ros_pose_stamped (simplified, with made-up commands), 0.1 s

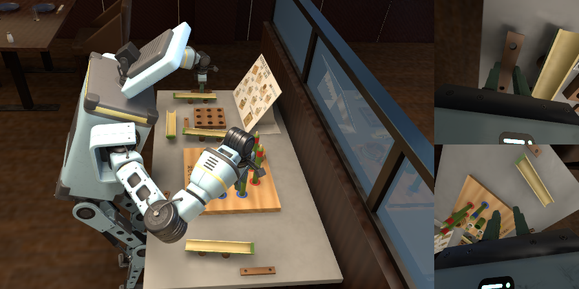R 431 -396 320, 14 11 -98, -68 -71 -18, 26. L 494 660 36, 0 0 -100, -12 -99 0, 25. Base. Camera 134 -1195 1193, 19 74 -64, 98 -21 5
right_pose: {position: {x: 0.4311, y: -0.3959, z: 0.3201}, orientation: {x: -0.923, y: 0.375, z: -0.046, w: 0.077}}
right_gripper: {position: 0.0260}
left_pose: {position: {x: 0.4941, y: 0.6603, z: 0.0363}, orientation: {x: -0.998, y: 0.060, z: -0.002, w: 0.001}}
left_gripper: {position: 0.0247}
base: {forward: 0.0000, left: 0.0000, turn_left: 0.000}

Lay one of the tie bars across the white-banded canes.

right_pose: {position: {x: 0.4309, y: -0.3959, z: 0.3203}, orientation: {x: -0.923, y: 0.375, z: -0.046, w: 0.077}}
left_pose: {position: {x: 0.4953, y: 0.6379, z: 0.0769}, orientation: {x: -0.998, y: 0.060, z: -0.002, w: 0.000}}
left_gripper: {position: 0.0012}
